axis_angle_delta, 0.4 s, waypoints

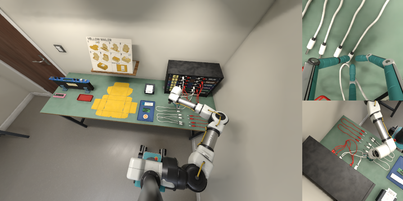R 623 -198 860, 3 -24 -97, 100 7 2, 15, tips 0 -14 199, 12 7 200, -12 7 200. Base. Camera 77 4 1861, 50 8 -86, 16 -99 0

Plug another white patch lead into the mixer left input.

position: 0.0 0.3 -0.5; rotation: -0.98 0.19 0.06 0.1; gripper: 1.4; thumb: 0.0 -0.8 0.0; index: -0.5 -0.2 0.0; middle: 0.5 -0.2 0.0
base: 0.0 0.0 0.0
